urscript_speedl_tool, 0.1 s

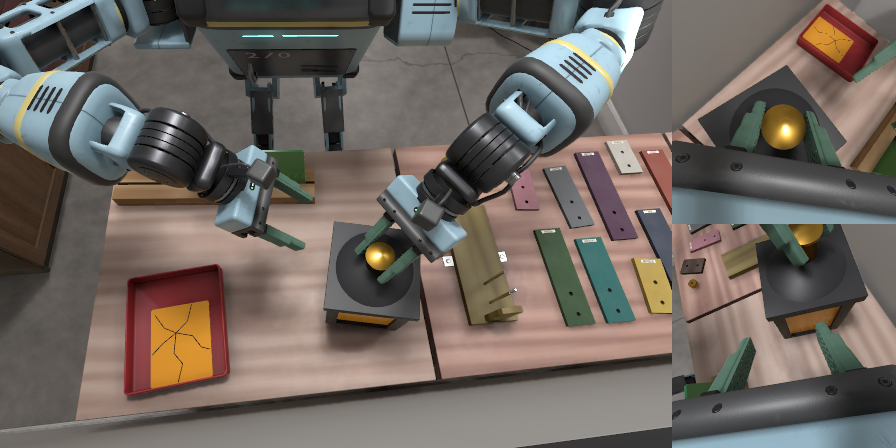R -29 511 236, 69 72 -8, -11 -1 -99, 69. L 83 507 171, -54 74 -40, -60 0 80, 42. Base. Camera 1474, 5 91 41, 100 -5 0

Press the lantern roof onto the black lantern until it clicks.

speedl(in_tool([0.000, 0.000, 0.000, 0.00, 0.00, 0.00]), a=5) # right
rq_move(94) # right
speedl(in_tool([-0.025, -0.007, 0.035, 0.00, 0.00, 0.00]), a=5) # left
rq_move(180) # left
set_base([0.000, 0.000, 0.00])
